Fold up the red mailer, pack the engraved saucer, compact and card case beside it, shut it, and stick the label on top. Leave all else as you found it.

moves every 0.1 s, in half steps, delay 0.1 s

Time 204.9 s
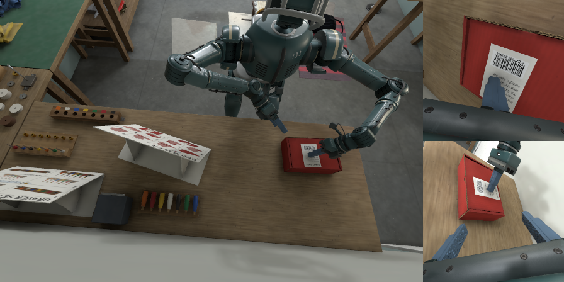C568 R580683339564549440497424435106e475629370 L619705316450586495586550497000e697661374

L502510532
L501524510
L500518500
R500500500 L500506500
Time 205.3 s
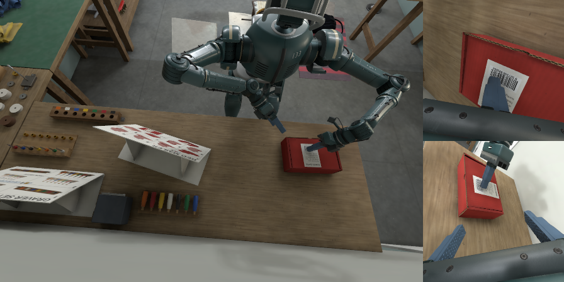C568 R579683339564549441497424435110e473630371 L620706323450586494586550497000e700662378

L501496504
L501486510
L501484529
L502492545
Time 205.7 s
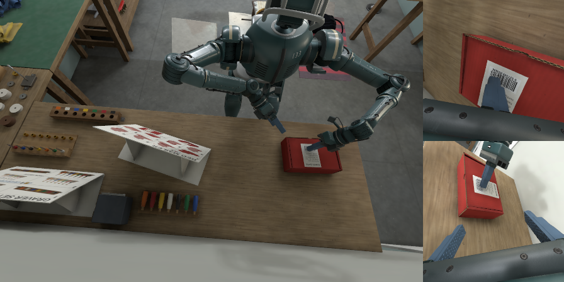C568 R579683339564549440497424435110e473630371 L620705324450586495586550497000e701661379

L502510532
L501522510
L500518500
hold
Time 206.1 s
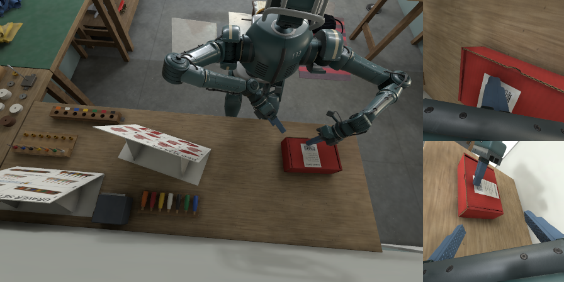C568 R579683339564549440497424435110e473630371 L620706330450586494586550497000e703661383

hold
L512468499501500498510
L529434499501500496532
L560436501498500494500
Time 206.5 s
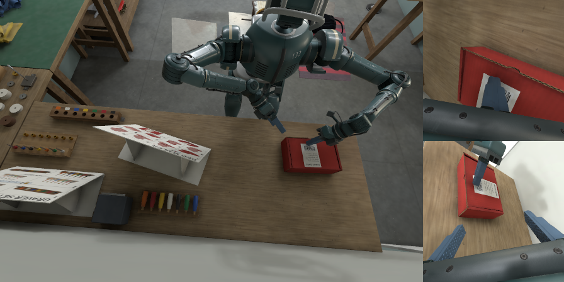C568 R579683339564549440497424435110e473630371 L621704330450587495587550497000e704661383

L589456501500502492540
L601466500501502489540
L603470499499500488540
L606470501499500488540
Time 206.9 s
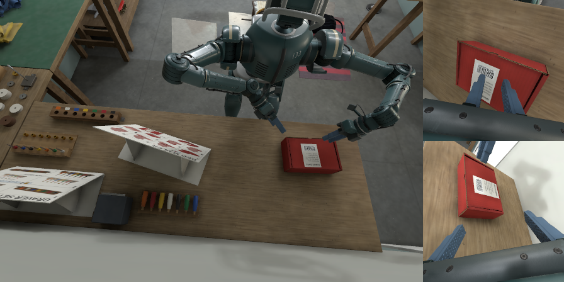C568 R579683339564549441497424435110e473630371 L638692330455589495589545496036e708657391

L606470501501500489540
L606468501501500489540
L598472501499500490540
L558482501500500492539
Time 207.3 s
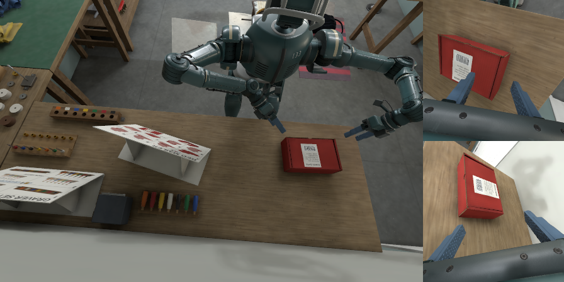C568 R579683339564549440497424435110e473630371 L662685331462592495593538496072e710655400

L518494499
hold
hold
L456506489499500502500e493494481
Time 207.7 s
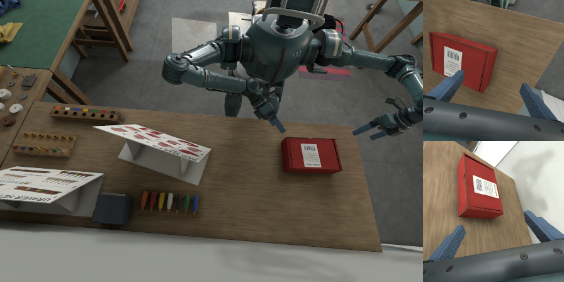C568 R579683339564549440497424435110e473630371 L669683331465594495594534496108e711655401

L409510479500500506500e485494460
L394512474500500508500
L396510474500500508500
L396510476500500508500
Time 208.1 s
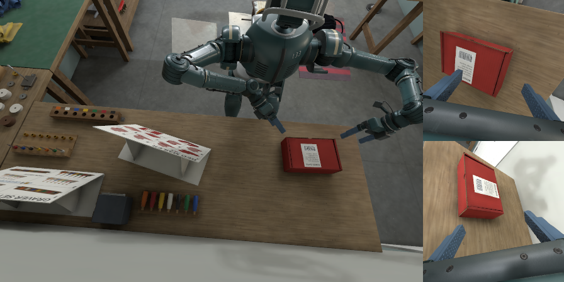C568 R579683339563549440497425434110e473630371 L654685327462592494593538496110e708654393

L396510476500500508500
L396510476500500508500
L396508476500500508500e459500439
L396510476500500508500e454500438
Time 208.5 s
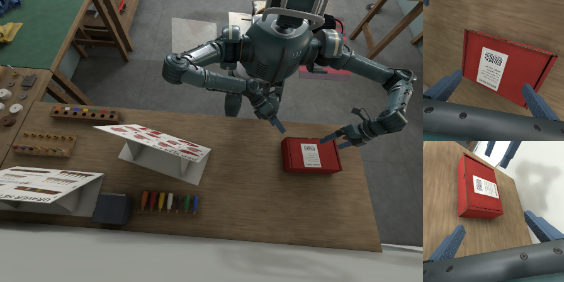C568 R579683339563549440497424435110e473630371 L631687321457590495590543497110e701656379

L398510475500500508500e451502441
L403512476500500508500e450506445
L411518478498500509500e455506454
L444532486e470512473
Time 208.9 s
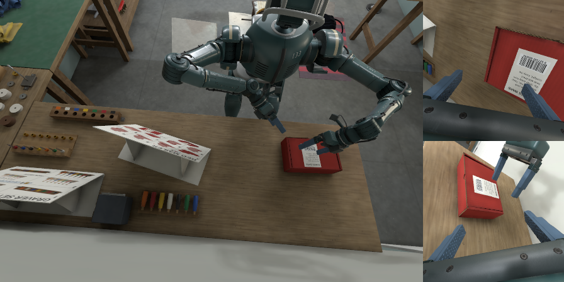C568 R579683339563549440497424435110e473630371 L608689315452588495588548497110e690656366

L476544494
L493544498501500502500
L499534498
L502518499
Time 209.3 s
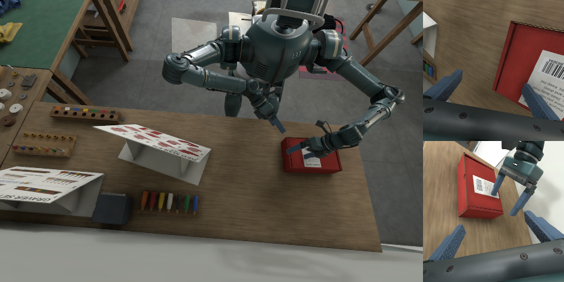C568 R579683339564549441497424435110e473630371 L600698313450586495586550496110e686660362

hold
L501500502
L502488506
L502486522
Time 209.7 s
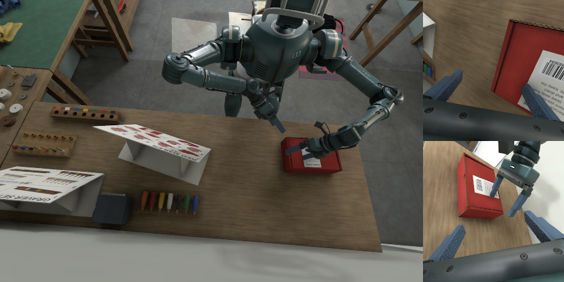C568 R579683339564549440497424435110e473630371 L600699313450586495587550496110e686660362

L502494532
L502510522
L500522508
L501518502
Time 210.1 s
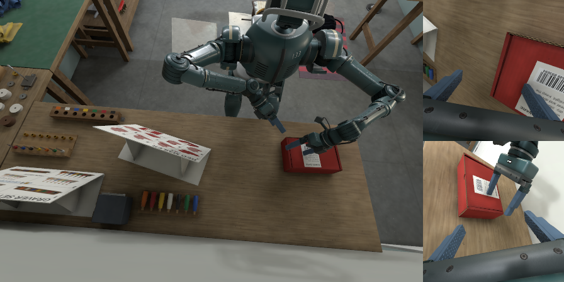C568 R579683339564549440497424435110e473630371 L600698318450586495586550496110e688660364

L500510500
hold
hold
L507476502
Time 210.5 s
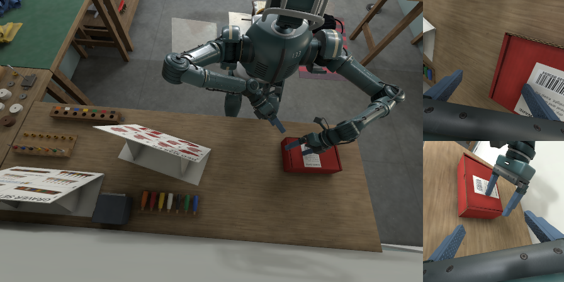C568 R579683339564549440497424435110e473630371 L600699319450586495587550496110e689660364

L520446505500500500500
L550446507499500498500
L578468512501500496500e540482541
L590480518500500494500e545482554
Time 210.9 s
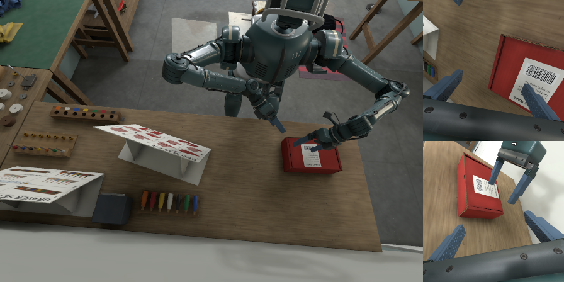C568 R579683339564549441497424435110e473630371 L608690320451587495587549496110e691657367

L592484519498500494500
L594486518500500494500
L593486517500500494500
L593484517500500494500
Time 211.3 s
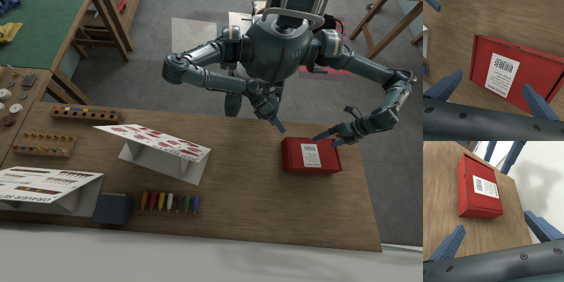C568 R579683339564549441497424435110e473630371 L629686324455589494589545496110e702655380

L593486517500500494500
L593486517500500494500
L593486517500500492500
L594484518500500492500
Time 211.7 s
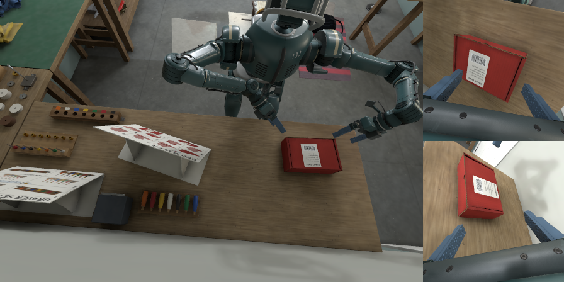C568 R579683339564549441497424435110e473630371 L650683328459591494591541496110e708655392

L587486516500500494500
L552492509
L517498502
hold
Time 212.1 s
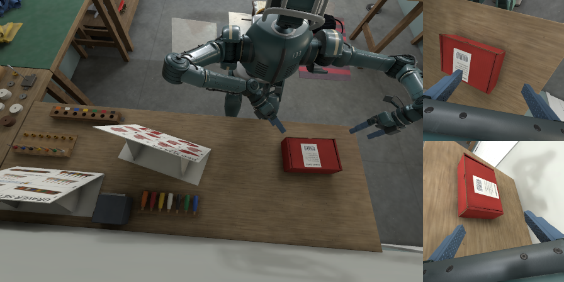C568 R579683339564549440497424435110e473630371 L665681331462592494592538496110e711655400

hold
hold
hold
hold
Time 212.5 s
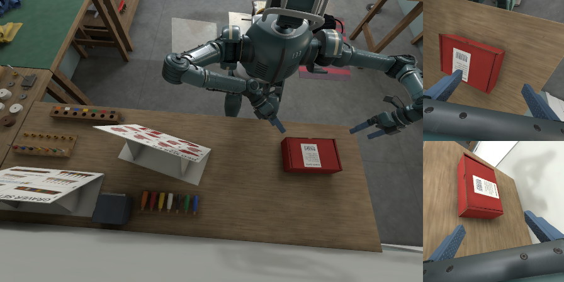C568 R579683339564549440497424435110e473630371 L665681331462592494592538496110e711655400

hold
hold
hold
hold
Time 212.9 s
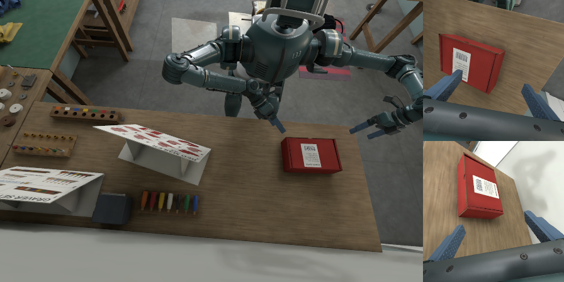C568 R579683339564549440497424435110e473630371 L665681331462592494592538496110e711655400

done
